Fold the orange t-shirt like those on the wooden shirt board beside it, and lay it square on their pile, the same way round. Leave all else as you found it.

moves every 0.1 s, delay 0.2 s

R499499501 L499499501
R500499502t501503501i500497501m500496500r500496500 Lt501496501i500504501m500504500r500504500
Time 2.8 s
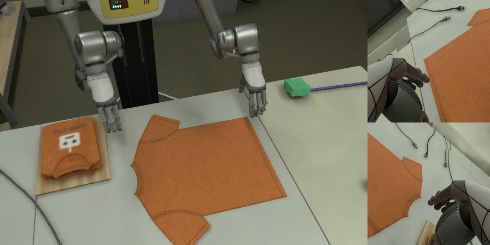C550 R441681409500600500534500406104t509490633i525612635m507613635r489613631e402699473 L557690435500600500466500594104t509510633i525388635m506387635r489387631e542694526

R502500503500501500500t501507501i500493501m500493500r500493500 L500500501t501493501i500507501m500507500r500507500
R506500505500502500500t502510500i500490500m500490500r500490500 L500502501t501491500i500509500m500510500r500510500
R510501508500504500500t502510500i500490499m500490500r500490500 L501503502500501500500t502490500i500509500m500510500r500510500
R514502511500505500500t501509500i500492499m500490500r500490500 L501505503t502490500i500510500m500510500r500510500
R517504513500506500500t501509500i500491500m500490500r500490500 L502507504500501500500t502490500i500510500m500510500r500510500
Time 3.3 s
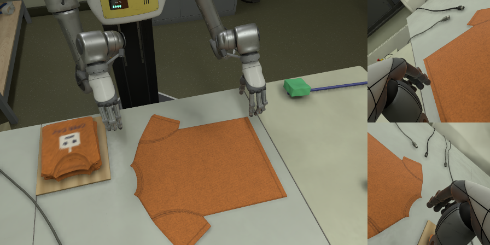C550 R442681410500600500533500406094t510496634i525606636m506607635r489607631e403699474 L557690435500600500466500594094t510504634i525394636m506393635r489393631e542694526

R521506516500508500500t502510500i500490500m500489500r500490500e507501509 L502509504500501500500t502490500i500510500m500511500r500511500
R523508518500509500500t502510500i500490500m500489500r500489500e505501509 L502510504499502500500t502490500i500509500m500511500r500511500
R523510518500509500500t502510500i500490500m500489500r500489500e504501509 L502511504t502490500i500510500m500511500r500511500
R522512517500509499500t502510500i500490500m500490500r500489500e505501509 L502511504500502499500t502491500i500510500m500511500r500510500
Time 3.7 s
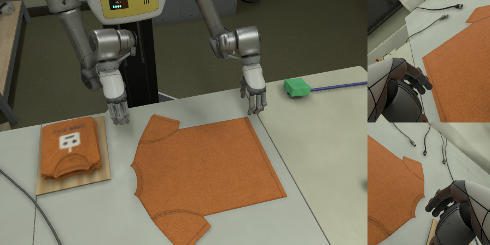C550 R448682414500600500525500403069t512508634i525593635m506594635r489594631e407700478 L558693436500600500468499595068t512491634i525407636m506407635r489406631e542694529

R521514516500510499500t502509500i500495500m500495500r500495500e504502508 L502512503500502499500t501491500i500506499m500505500r500505500
R520515516500510499500t500502500i500495500m500495500r500495500e504501507 L501513503500502500500t500498500i500505499m500505500r500505500
R519516515500509500500t500502500i500496500e503500507 L501512503t500498500i500504500
R518517515500509500500t500503500i500498500m500499500e503500507 L501511503500502500500t500498500i500502500m500501500
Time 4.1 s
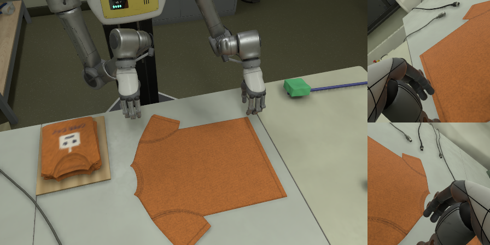C550 R459688422500600500510500400041t514522634i525580635m506579635r489579631e409700482 L560698437500600500471500596040t514478634i525421636m506421635r489421631e541695533

R517518514500510499500t501515497i499493499m500496499e503500507 L500512502t501486497i499507499m500504499
R516519513501510499500t500501500i500499500m500499500e504500506 L500513502500502500500t500498500i500501500m500501500
R516520512501509500500t500505499i500496499m500498499e504500506 L499513501t500495499i500504499m500502499
R514520512500509500500t499494501i501503500m500501500e505500506 L500513501499502500500t499506501i501497500m500498500
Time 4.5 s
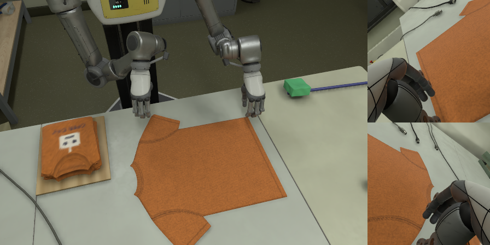C550 R467695428500600499496499400031t515528634i524575635m506576635r489576631e410701485 L560704438500600500473500596031t515472634i524426635m506424635r489424631e540696537

R510515509500507499500e503500505 L499513501i500497501
L499513501i500497501
L498509501500500499500
R498500500500500500500 L499504501
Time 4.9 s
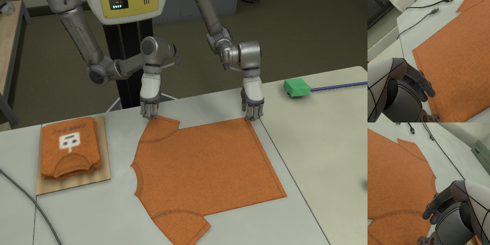C550 R473703433500600500483500401031t515527634i525575635m506575635r489576631e411701487 L561710438499600500475500597032t515473634i525425635m506425635r489424631e539697540

hold
R499499501
hold
hold
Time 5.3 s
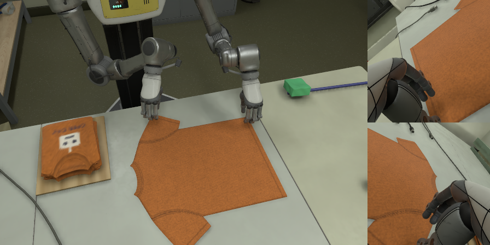C550 R473703433500600500483500402033t515526634i525576635m506575635r489576631e411701488 L561713438500600500475500597034t515474634i525424635m506424635r489424631e538697540

hold
R498499501 L498498501
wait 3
R499500500
R499502501 L499500500
R500506501e496501496 L499501501
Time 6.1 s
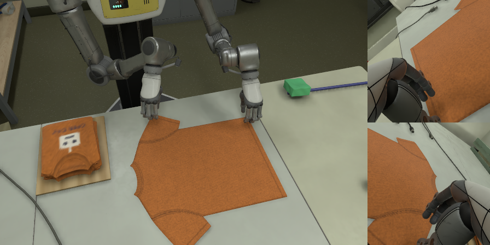C550 R473703433500600500483500402033t515526634i525576635m506575635r489576631e411701488 L560712438500600500475500597034t514474634i525424635m506424635r489424631e538697541

R501509502e493501493 L499503501499500500500
R502512502e491500490 L499504502
R503514503e490500489 L498505502499500500500
R505515504e490500487 L498506502
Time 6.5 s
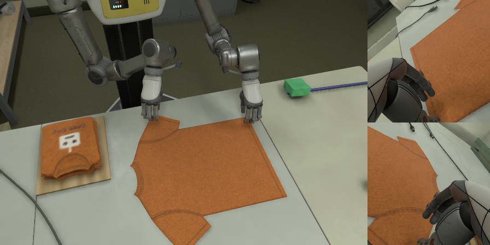C550 R473706433500600500483500402033t515526634i525576635m506575635r489576631e409701486 L560713438500600500475500597034t514474634i525424635m506424635r489424631e538697541

R506515506e492499488 L498507501498500499500
R507514507499500500500e496499495 L499508501
R508514508498501500500e500500502 L499508501
R506514507 L499508501
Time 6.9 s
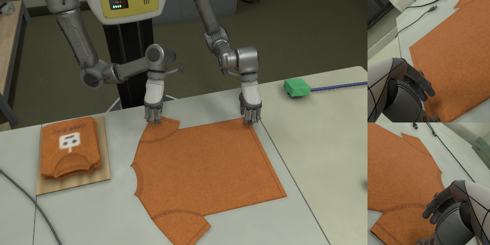C550 R476712435500600500483499402033t515526634i525576635m506575635r489576631e405701482 L560716439501600498475502597034t514474634i525424635m506424635r489424631e536698543

R503514504 L499507501
R501512502 L499506500
R500510501 L499504500
R499507501 L499503500
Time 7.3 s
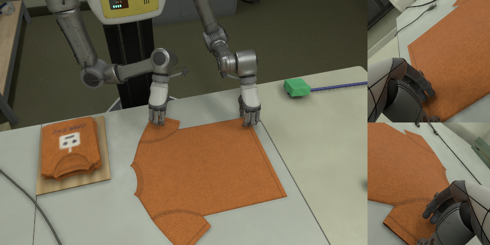C550 R478718437499600498482498402033t515526634i525576635m506575635r489576631e405701483 L560720439501600498475503597034t514474634i525424635m506424635r489424631e534698544

R499504501
R499502500
R499501500
hold
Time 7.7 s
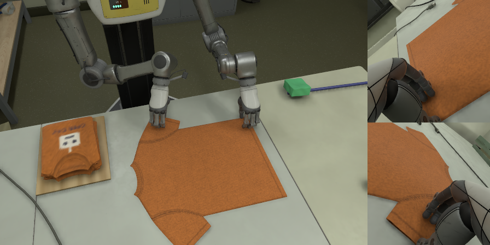C550 R479721437499600498482498402033t515526634i525576635m506575635r489576631e404702484 L560721439501600497475503597034t514474634i525425635m506424635r489424631e534698545

Ri500501500r500499500
Rt500505500i499499500m500499500r500496500 L499500501
R499502500t501509499i499496500m500498500r500496500 L499501501
R499504500t501510498i499495499r500497500 L499502501
Rt500506499m500498500r500497500 Lm500500501
Rt499501500i500499500
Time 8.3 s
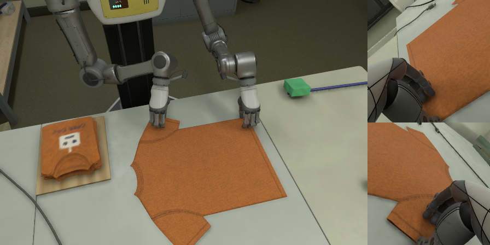C550 R479721437500600498482498402028t515530634i524575635m506574635r489573631e404702484 L560721439501600497475503597034t514474634i525424635m506424635r489424631e534698545

Rt499497501i501501501r500498500 L499502500t500500501i501500500
hold
Rt499496501r500499500
Rr500499500
Rt499496501
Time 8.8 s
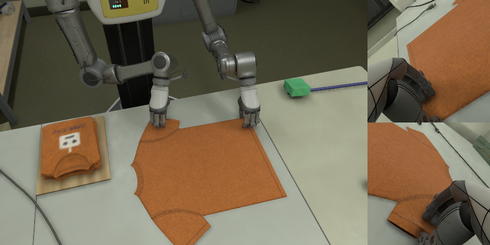C550 R479722437500600498482498402021t516535633i525572635m506573635r489569631e404702484 L560721439501600497475503597034t514474634i525424635m506424636r489424631e534698545

Rt499499501i500499500m500499500 Lt500497500i499502500m500502500r500502500
Rt500511497i499493498m500496499 L499503500t501494500i499505500m500506500r500505500
R498503499t502524491i498485496m500491498 L500503498r500505500
R498503498t503532485i498481493m500489496r500498500 L500503497t501493500i500505500m500506500r500505500
R498501497t502523489i499485495m500491498r500497500 L500503497t501493499i500505500m500505500r500505500
Rt501521490i499485495m500494499r500497500 L500503498t501492499i500505500m500505500r500505500
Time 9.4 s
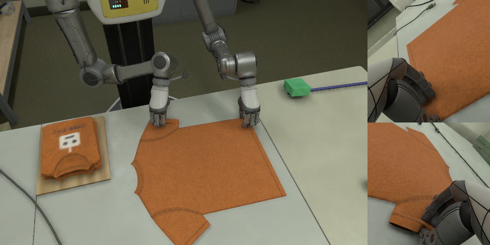C550 R479722437500600498482498402012t517541631i524568634m506570634r489569631e404702484 L560721439501600498475502597030t515474635i525428635m506428636r489427631e534698544

R499501498t501521489i498484494m500494498r500497500 L500503497t501492499i500505500m500505500r500505500
R499501498t502522489i498482494m499493498r500496500 Li500505500m500505500r500505500
R498501498t502523488i498481493r500496500 L499502498t501496500i500505500m500505500r500505500
R498501498t502524488m500493498 L499502498t501496500i500505500m500505500r500505500
